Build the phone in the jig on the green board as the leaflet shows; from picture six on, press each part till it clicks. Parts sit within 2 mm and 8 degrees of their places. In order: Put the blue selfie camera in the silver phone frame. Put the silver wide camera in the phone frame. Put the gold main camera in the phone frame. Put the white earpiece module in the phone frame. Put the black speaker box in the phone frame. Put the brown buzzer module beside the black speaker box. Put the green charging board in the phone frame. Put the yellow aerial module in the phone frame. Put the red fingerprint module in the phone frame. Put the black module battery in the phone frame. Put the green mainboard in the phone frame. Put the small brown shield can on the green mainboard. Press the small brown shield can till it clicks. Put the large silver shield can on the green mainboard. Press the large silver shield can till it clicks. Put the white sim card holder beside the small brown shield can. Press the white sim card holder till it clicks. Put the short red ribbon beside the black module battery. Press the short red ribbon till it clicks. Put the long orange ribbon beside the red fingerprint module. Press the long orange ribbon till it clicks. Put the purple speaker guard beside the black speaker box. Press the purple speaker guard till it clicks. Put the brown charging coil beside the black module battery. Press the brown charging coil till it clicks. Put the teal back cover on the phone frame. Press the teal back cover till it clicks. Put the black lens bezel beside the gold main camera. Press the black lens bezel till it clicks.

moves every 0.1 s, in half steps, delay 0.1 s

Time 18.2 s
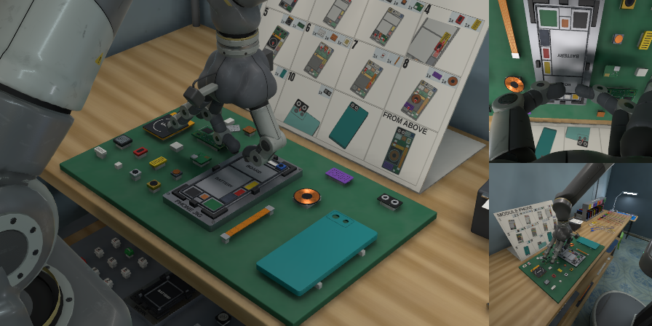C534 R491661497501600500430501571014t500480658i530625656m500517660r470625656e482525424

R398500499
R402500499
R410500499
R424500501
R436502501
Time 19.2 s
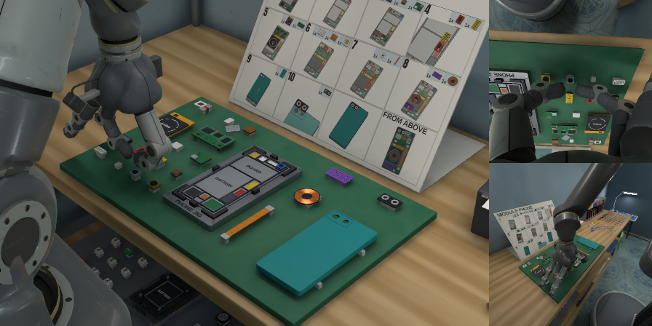C534 R453662497500600500430500571014t500480658i530625657m500517660r470625657e466521430

hold
R500512502
R500522502
R500522500
R500516500
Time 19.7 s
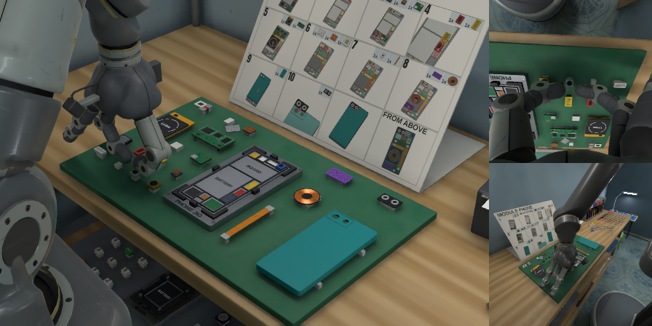C534 R452665497500600500430500571014t500480658i530625657m500517660r470625657e466523432

R500510498
R502506500
hold
R500500500
Rt500505500m500496500
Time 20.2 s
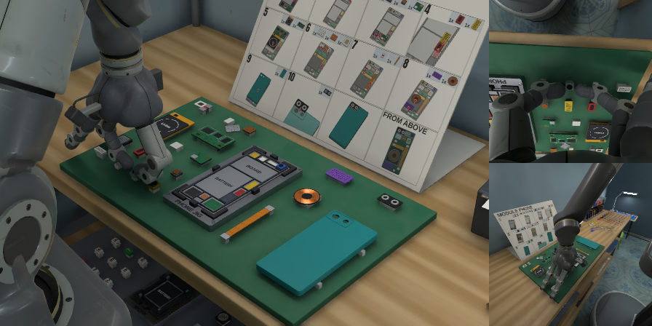C534 R453668497500600500430500571014t500480658i530625657m500517660r470625657e467524433

Rt500506500m500495500
Rm500495500
Rt500504500m500495500
Rt500499500i500499500m500498499r500499500
Rt500499499i500498502r500498502
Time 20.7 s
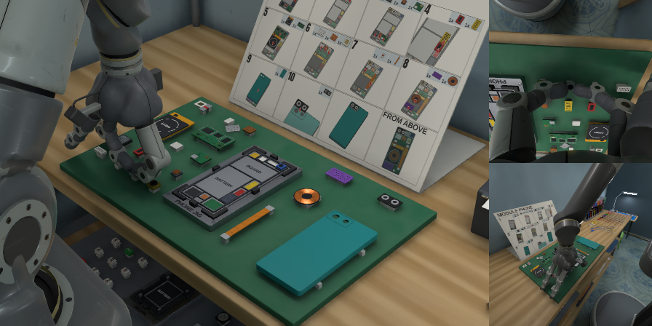C534 R452667497500600500430500571006t500484659i530625657m500514661r470625657e466524433

Ri500498502r500498502
Rt500501499m500498499
hold
Ri500499500r500499500
hold
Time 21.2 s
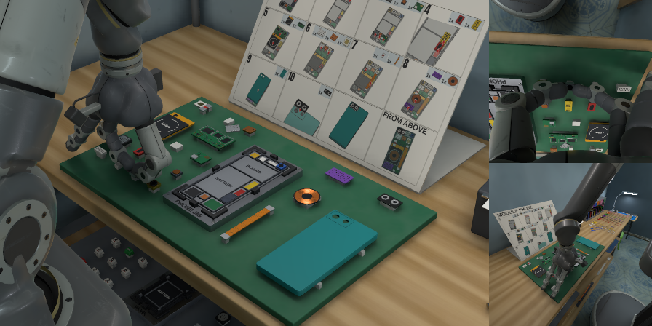C534 R452667497500600500430500571007t500483658i530622660m500513660r470622660e466524433

R500498500i500499500r500499500
R500490500i500498502r500498502
R504480500
R520474502
R540474505
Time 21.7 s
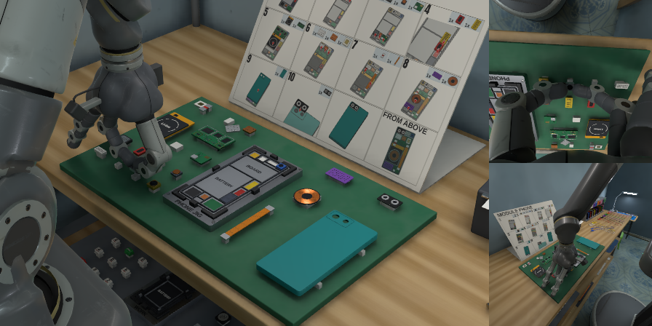C534 R453665497500600500430500571007t500483658i530619662m500513660r470619662e466523432

R562484509
R578494511
R590498511
R598498513
R598500513
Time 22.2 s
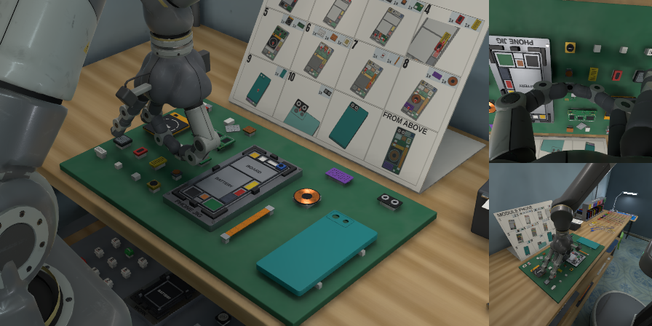C534 R476661500500600500430500571007t500483658i530618663m500513660r470618663e476524428

R594502513
R584500511
R574500509
R562504509
R548508505
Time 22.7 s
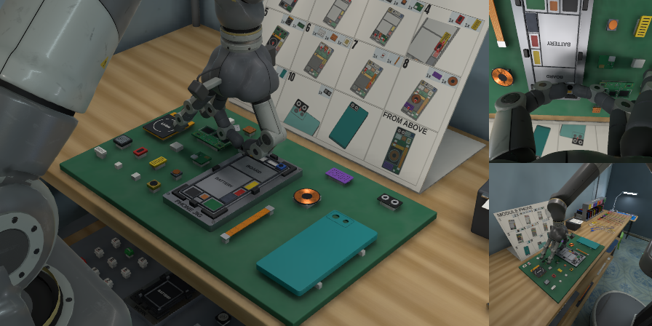C534 R497662503499600500430500571006t500483658i530618663m500513660r470618663e485529428

R530512504
R514514502
R504510500
hold
R498500500
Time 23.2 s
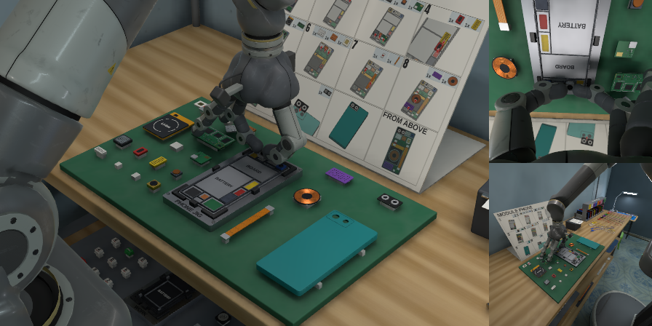C534 R502665504500600500430500571006t500483658i530618663m500513660r470618663e488532429

hold
hold
hold
R500502500
R500504500
R500504500
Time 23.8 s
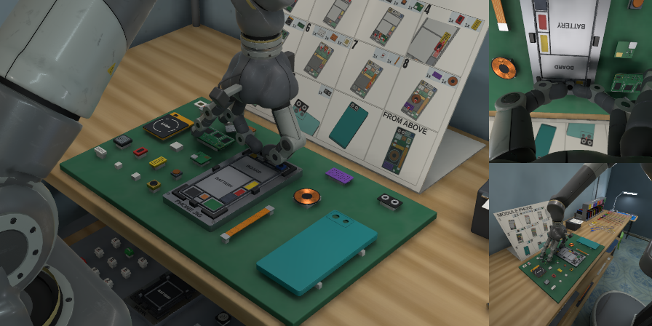C534 R502665504500600500430500571006t500483658i530618663m500513660r470618663e488532429

R500504498
R500504498
hold
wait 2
Rt500501500m500499500
Rt500500499m500499500
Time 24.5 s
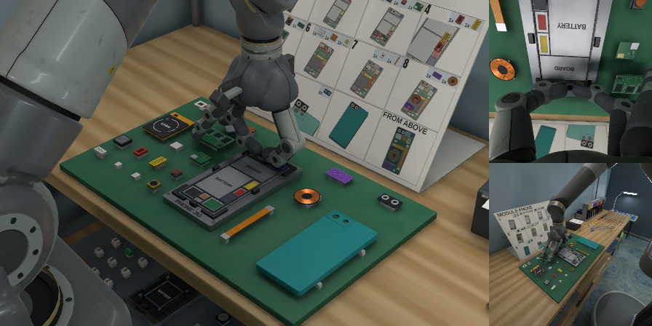C534 R502666503500600500430500571006t500483658i530618663m500513660r470618663e488533429

Rt500498500m500502500
Rt500497500m500503500
Rt500498500i500501499r500501499
Ri500504497r500504497
R498492500i500505496r500505496
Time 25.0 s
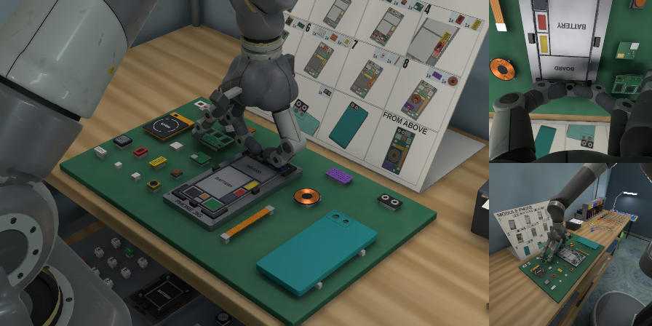C534 R502666503500600500430500571011t500481658i530618663m500516661r470618663e488533429

R496480500i500504496r500504496
R488476496500492500500t500498500i500502498m500503499r500502498
R474480490500478500500i500502498r500502498
R464486487500464500500i500503497r500503497
R458492485500454500500i500505496r500505496
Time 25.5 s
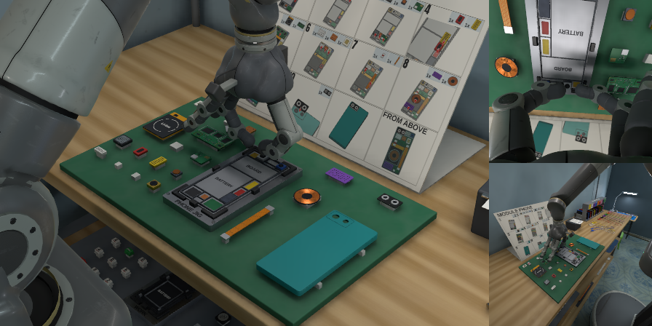C534 R499662503500600500425500566014t500480657i530621661m500518660r470621661e487530427

R456496485500448500500
R454498483500444500500
R454500481500444500500i500501499r500501499
R452500483500446500500
R450500483498446500500
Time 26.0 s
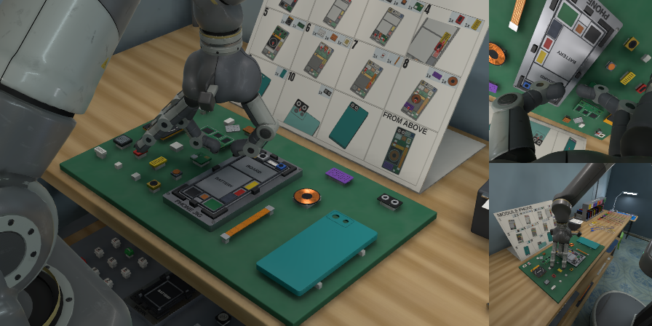C534 R487660498500600500402500522016t500480657i530625657m500519660r470625657e485526423

R450500483498446500500
R452500483500446502500
R454500483500446502500
R458500483500446500500
R458500485500446500500
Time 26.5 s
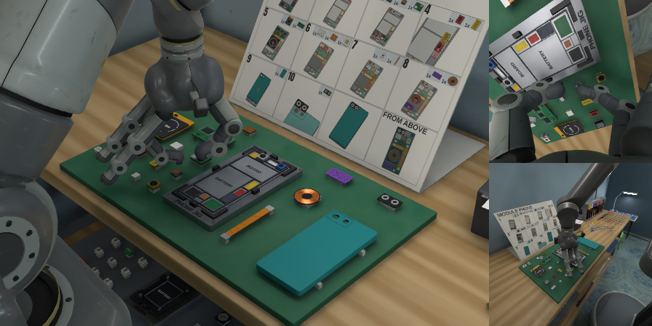C534 R472660493500600500407500464016t500479657i530625657m500519660r470625657e483523421

R458500487500450500500
R460502487500458500500
R466506488500468500500
R474510490500482502500
R484510492500492502500
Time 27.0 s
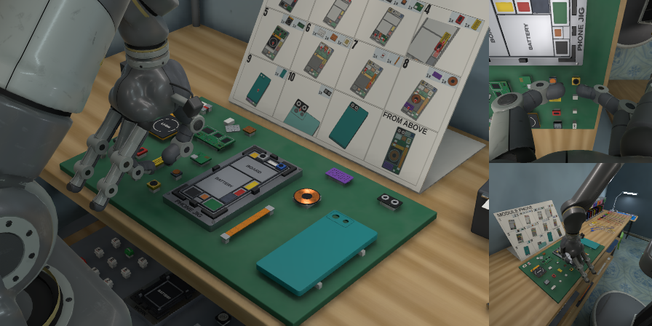C534 R462661489501600500427501432016t500479657i530625657m500519660r470625657e482523421

hold
hold
hold
R502512500
R502522500498502500500
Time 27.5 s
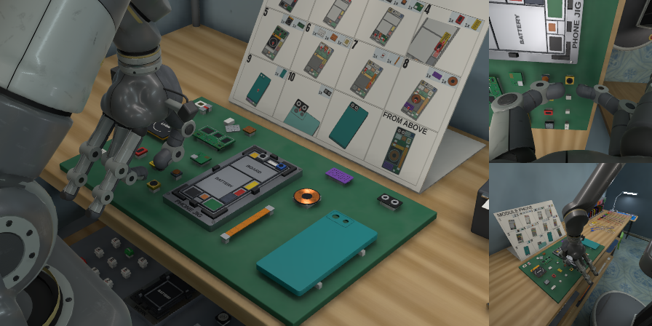C534 R460663489500600501429500429016t500479657i530625657m500519660r470625657e483524422

R502522500
R500516500
R498510498
R500506500
hold
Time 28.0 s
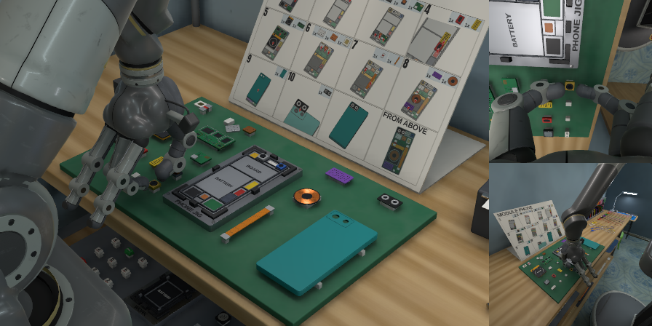C534 R460667488500600500429499430016t500479657i530625657m500519660r470625657e483526425

hold
Rt500504500m500496500
Rt500505500m500495500
hold
Rt500504500m500495500
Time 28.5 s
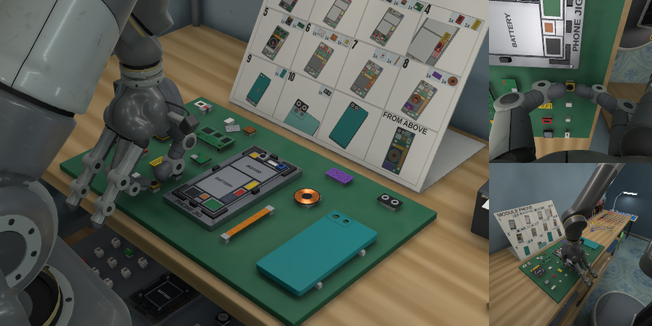C534 R461668489500600500429500430009t500483658i530625657m500515660r470625657e484526425

Rt500499500m500499500
Ri500497502m500499499r500497502
Ri500496503r500496503
Rt500501499i500496504m500498499r500496504
Ri500497503r500497503
hold
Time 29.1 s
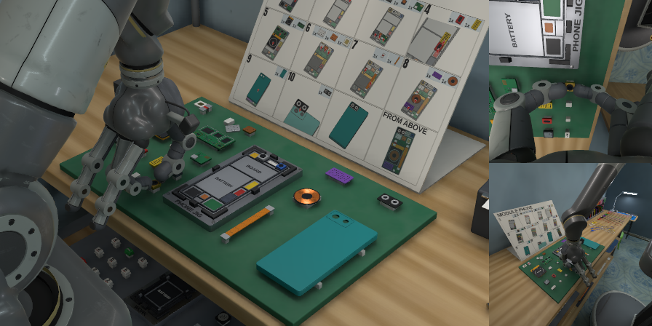C534 R461668488500600500429500430009t500482658i530621660m500514660r470621660e484526425

Rt500501500
R500498500
R500488500
R504478500
R520472508
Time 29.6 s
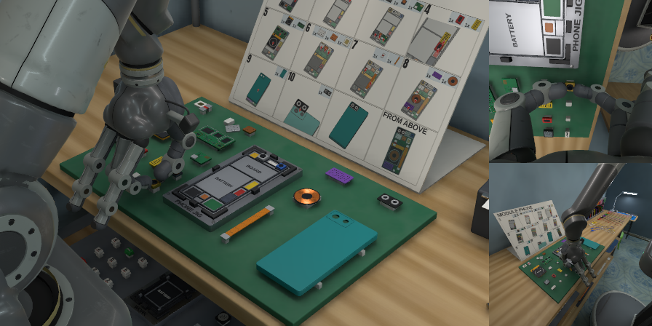C534 R461667489500600500429500430009t500482658i530619662m500514660r470619662e483526425

R538472517
R560482529
R577494535
R589500539
R593500541
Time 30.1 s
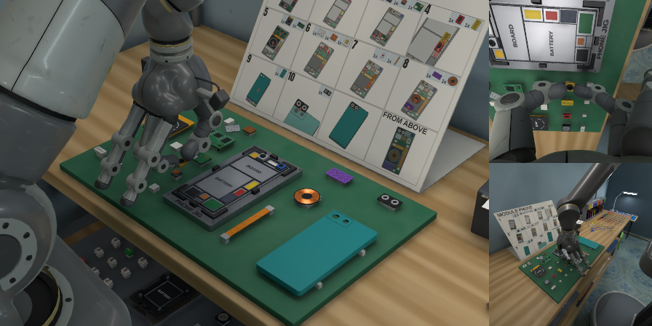C534 R473661494500600500429499430009t500482658i530619662m500514660r470619662e488527422

R585500539
R572500533
R560504527
R548506521502502498500e522524506
R530512514
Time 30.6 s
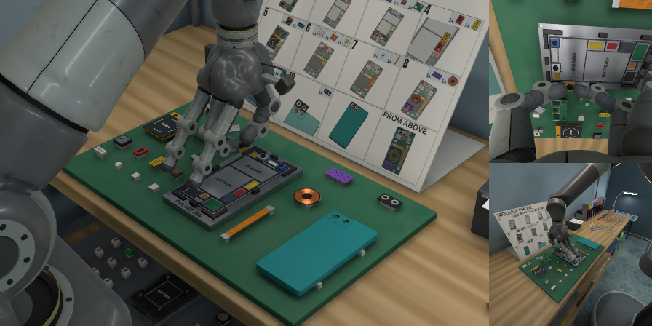C534 R495661504499600499429499430009t500482658i530619662m500514660r470619662e496535424

R514516508
hold
R500502500
hold
hold
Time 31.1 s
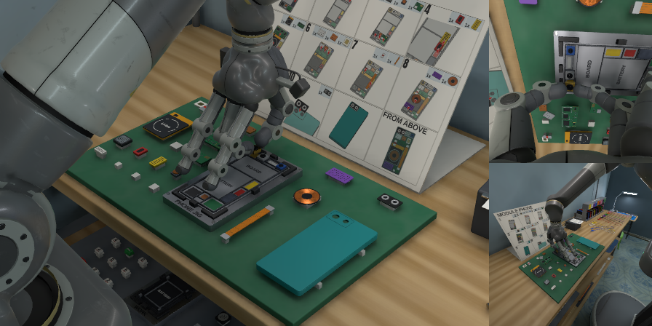C534 R499664506500600500428500430009t500482658i530619662m500514660r470619662e499538425

R500502500500498500500
R500502500500496500500
R500506500
R500508500
R498508500
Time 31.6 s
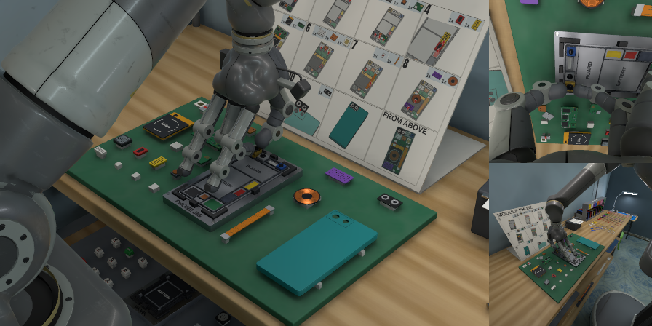C534 R499665506500600500429500429009t500482658i530619662m500514660r470619662e499539425

R500506500
R500502500
hold
hold
Rm500499500
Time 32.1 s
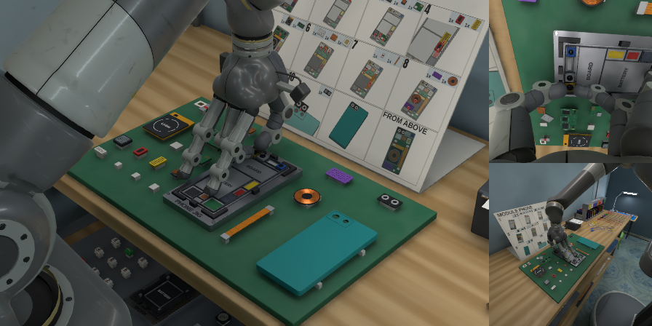C534 R499666506500600500429500429009t500482658i530619662m500514660r470619662e499539426

Rt500500499m500499500
Rt500498500m500502500
Rt500497500m500503500
Rt500498500
Rt500499500
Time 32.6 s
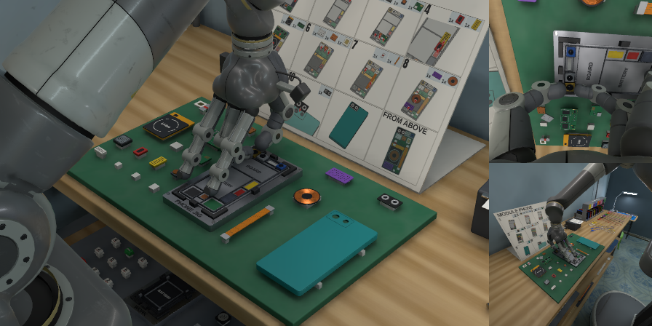C534 R499666506500600500429500429012t500481658i530619662m500516660r470619662e499539426

R500494500
R496480500
R480474502i500501499r500501499
R456476505i500503497r500503497
R432486509i500504496r500504496
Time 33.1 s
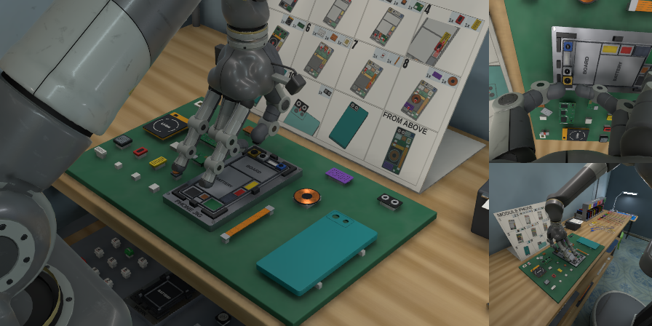C534 R496662506500600500429500429014t500480658i530619662m500517660r470619662e498537425

R412494509i500504496r500504496
R400498509t500501500i500503497r500503497
R394498512
R392500512
R392502512i500501500r500501500
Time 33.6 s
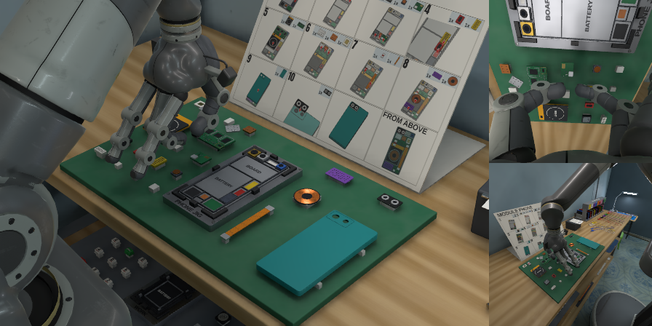C534 R470660509500600500429500429013t500481658i530624657m500517660r470624657e488533430

R396500512
R402498511
R412500509
R426502507
R444504505
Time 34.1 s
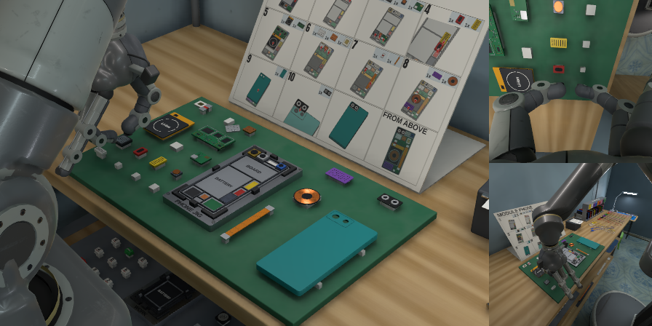C534 R442661512500600500429500429013t500481658i530625657m500517660r470625657e475533440

R464510505
R480510502
R494506500
hold
hold
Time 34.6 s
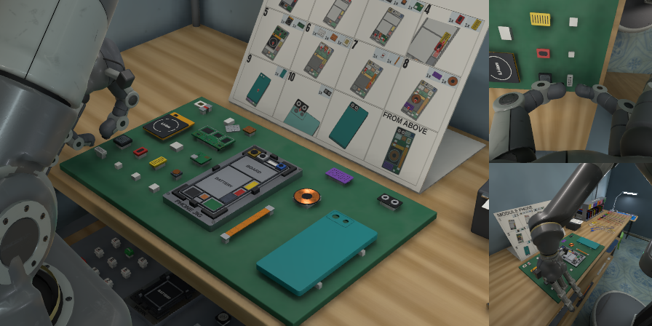C534 R437663513500600500429500429013t500481658i530625657m500517660r470625657e472535442

hold
R500510500500502500500
R500520500
R500520502
R500516502
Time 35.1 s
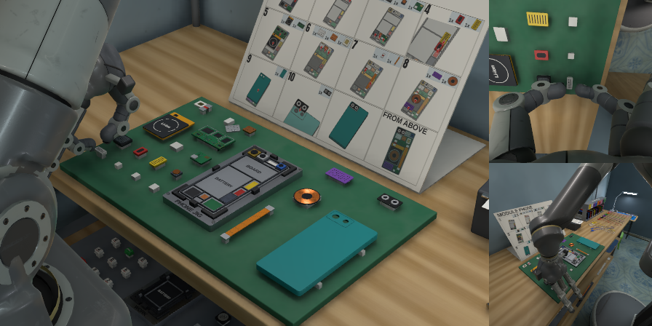C534 R437665513500600500429500430013t500481658i530625657m500517660r470625657e472536443

R500510500
R500506498
hold
hold
R500500500t500504500m500496500
Rt500505500m500495500
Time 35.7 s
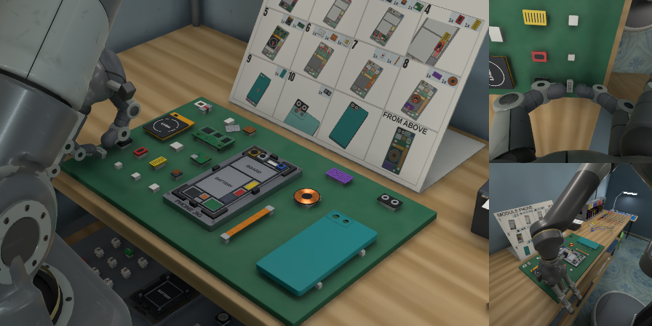C534 R436667513500600500429500430013t500481658i530625657m500517660r470625657e472537444

Rm500495500
Rt500504500m500495500
Rt500504500m500495500
Rt500499500m500499500
Rt500499499i500499501m500498498r500499501
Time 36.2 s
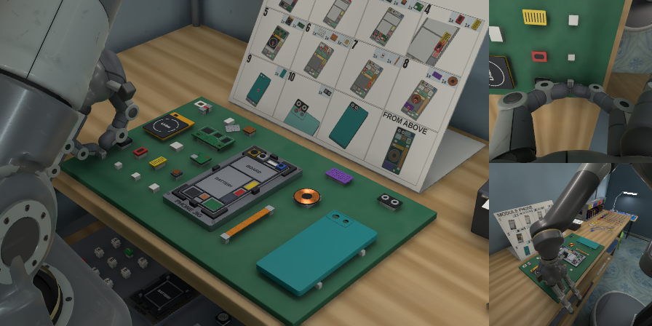C534 R436668513500600500429500430002t500486658i530625657m500512661r470625657e472537444

Ri500498502r500498502
Rt500502499i500497502m500497499r500497502
Ri500497502r500497502
hold
R500498500i500497502m500498499r500497502
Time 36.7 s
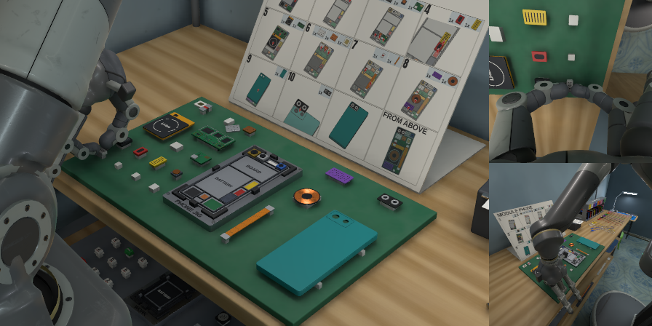C534 R436668513500600500429500430002t500485658i530621660m500511661r470621660e472537444

R500490500
R504478500i500498502r500498502
R518472496
R536474491
R558480489
